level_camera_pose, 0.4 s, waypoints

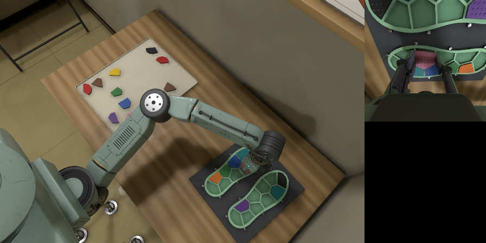R 250 909 216, 0 100 0, -82 0 -58, 46. Base. Camera 962, 0 91 40, 100 0 0
R562727304500600500418500442046 B500500500

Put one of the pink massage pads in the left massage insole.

R563730304500600500418500442037 B499500500
